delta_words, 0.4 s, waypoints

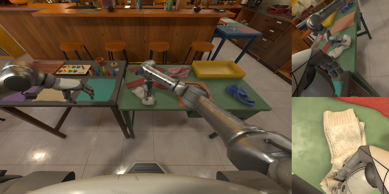R 7 571 464, 0 57 -82, 0 82 57, 2, tips 16 37 136, 24 55 136, 6 56 136, -11 52 131. L -341 416 328, 0 100 0, -87 0 -50, 69, tips 12 -8 134, 25 -94 135, 7 -93 135, -11 -94 131. Base. Head 0 50. Camera 1415, 0 77 64, 100 0 0

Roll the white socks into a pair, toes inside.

R down 2 away 1 tipnear 2 close 2t503525492i498489496m500492497r500500500 L open 1t500500500i500500500m500500500r500500500 B500500500
